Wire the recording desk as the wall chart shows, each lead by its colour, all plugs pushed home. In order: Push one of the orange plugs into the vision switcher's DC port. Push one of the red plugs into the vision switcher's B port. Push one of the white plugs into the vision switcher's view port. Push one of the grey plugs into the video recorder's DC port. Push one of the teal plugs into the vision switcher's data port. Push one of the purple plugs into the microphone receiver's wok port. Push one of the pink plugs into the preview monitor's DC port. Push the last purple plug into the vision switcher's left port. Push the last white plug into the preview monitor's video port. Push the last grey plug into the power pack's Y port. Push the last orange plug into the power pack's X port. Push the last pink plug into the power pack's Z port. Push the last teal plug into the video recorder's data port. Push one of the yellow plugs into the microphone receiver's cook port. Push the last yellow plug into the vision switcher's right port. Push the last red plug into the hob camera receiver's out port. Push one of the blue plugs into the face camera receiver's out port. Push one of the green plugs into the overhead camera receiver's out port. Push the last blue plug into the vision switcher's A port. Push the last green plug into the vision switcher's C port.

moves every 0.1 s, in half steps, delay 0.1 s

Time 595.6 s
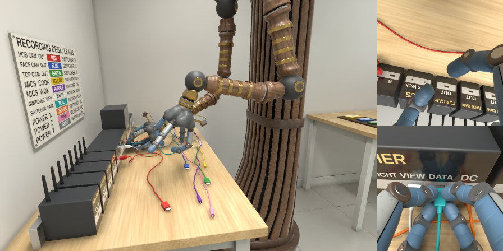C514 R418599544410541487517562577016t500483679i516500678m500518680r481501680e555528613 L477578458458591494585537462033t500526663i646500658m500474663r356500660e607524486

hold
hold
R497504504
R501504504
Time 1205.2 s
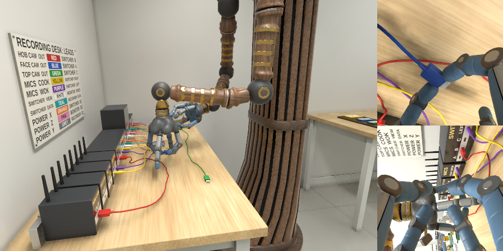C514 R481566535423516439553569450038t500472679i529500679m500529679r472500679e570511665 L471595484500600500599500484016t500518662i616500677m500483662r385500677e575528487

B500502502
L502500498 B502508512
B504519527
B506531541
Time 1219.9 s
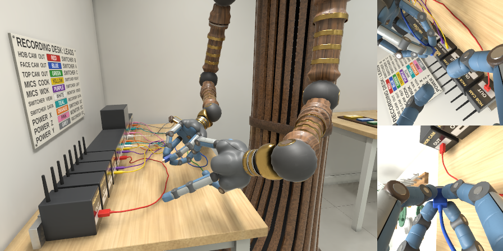C514 R481576431440540431549587508020t500481679i519499679m500520679r481501680e529519580 L506571399438538569544589490032t500526663i644500660m500474663r354500658e609527434

R467514488531508518500 L521514468474486478500
R467514488529510517500 L521514468476484479500
R467514485531510518500 L524514468476484479500
R468516483532508517500 L526514469476484479500
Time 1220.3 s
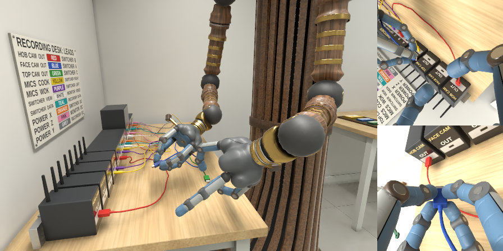C514 R473580429430546445537589527020t500481679i519499679m500520679r481501680e531523569 L511575391440560553560578480032t500526663i644500660m500474663r354500658e615527438

R468516483532508517500 L527514470476482479500
R467516481531508518500 L527512470476480482500
R468514479529510517500m500494497r507499496 L531510472476480482500
R470516477529510517500 L532508473477478480500
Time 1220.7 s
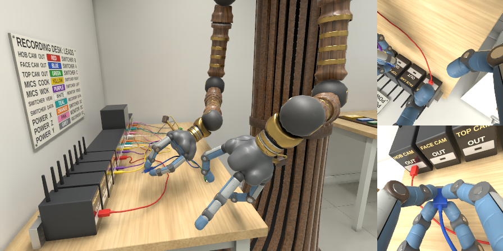C514 R464584425420547463526583548020t500481679i519499679m500520679r481501680e538527549 L518580382445578530575562477032t500526663i644500660m500474663r354500658e622527442

R468516476531508518500 L535506473479476481500
R467516473531508518500 L536504471479476484500
R466516472529508517500 L538500472479476484500
R462520470526506515500 L537496474480474487500
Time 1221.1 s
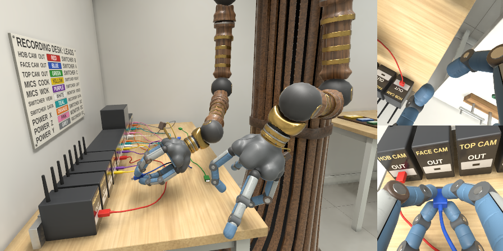C514 R457588420413543477520575564019t500481679i519499679m500519679r481500679e543527534 L524581375452587511585549481032t500526663i644500660m500474663r354500658e627527445

R458522469521506512500 L538492475479472488500
R458522477512504508500 L538488475481470489500
R461520486 L536484476481472492500
R469516496 L529486481484478494500
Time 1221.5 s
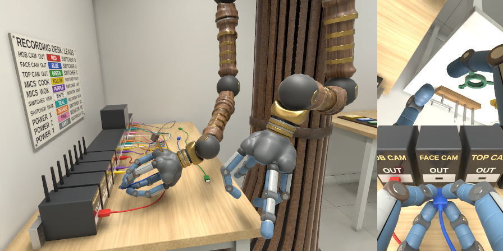C514 R447593414408538488517565574019t500481679i519499679m500519679r481500679e546523510 L534580367462591486592538496032t500526663i644500660m500474663r354500658e635525451

R480510501 L518488491488486497500
R491504503 L509492497
Rr506500497 L504496501497498501500
hold
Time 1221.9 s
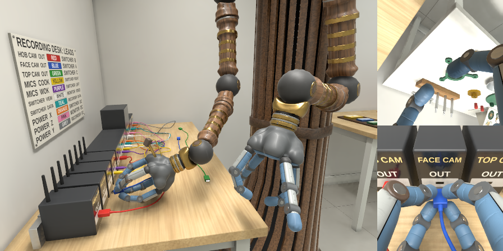C514 R443595413408538487516565574019t500481679i519499679m500519679r481500679e545523508 L538578365465591477593536501032t500526663i644500660m500474663r354500658e637524452

hold
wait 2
R499498504 L499498504
L498498506
hold
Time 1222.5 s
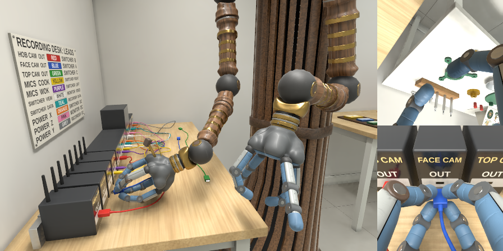C514 R443595413408538487516565574019t500481679i519499679m500519679r481501679e545523509 L538578364465591476593536502032t500526663i644500660m500474663r354500658e638524453

hold
R499500502
R493502500502502501500
R487504498501504503500e501490467
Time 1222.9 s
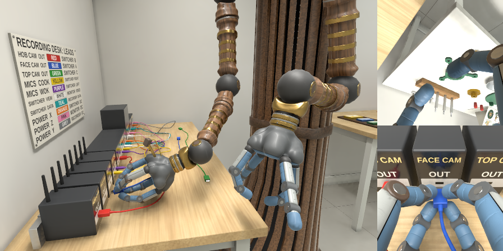C514 R443595413408538487516565574019t500481679i519499679m500519679r481501679e545523509 L538578365465591476593536502032t500526663i644500660m500474663r354500658e638524453

R482506498501504503500
R485506497503504502500
R491502499
R497500501
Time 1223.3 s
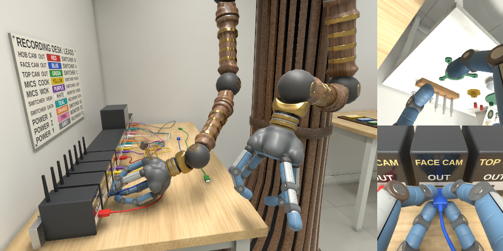C514 R439597412407536491517564575019t500481679i519499679m500519679r481501679e544520501 L538578365465591476593536502032t500526663i644500660m500474663r354500658e638524453

L501498503
hold
hold
R499500502497502501500
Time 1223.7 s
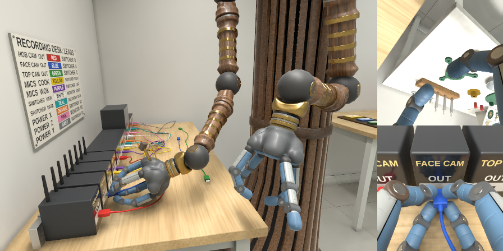C514 R439597412407536491517564575019t500481679i519499679m500519679r481501679e544520501 L538578365465591476593536502032t500526663i644500660m500474663r354500658e638524453

R499502502496502499500
R496506502
R493506503
R494502501
